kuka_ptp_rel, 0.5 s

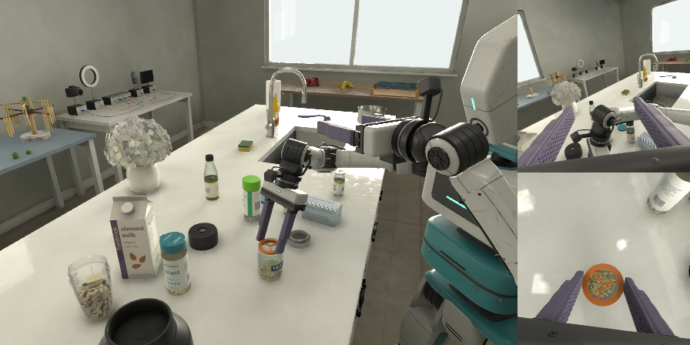R joints 76 43 -57 97 -107 96 24, 557 -209 113, 31 13 -94, 39 -92 0, 67. L joints 91 30 -46 96 -63 53 -14, 445 -64 478, 9 -99 -12, -100 -9 0, 98. Torso joints 373. Base. Camera 818 551 686, -26 -87 -41, -96 30 -1

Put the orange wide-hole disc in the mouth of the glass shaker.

R: PTP_REL {A1 -0.65, A2 0.18, A3 -0.20, A4 0.24, A5 -0.39, A6 -0.63, A7 0.01}
R: GRIP(60.7)
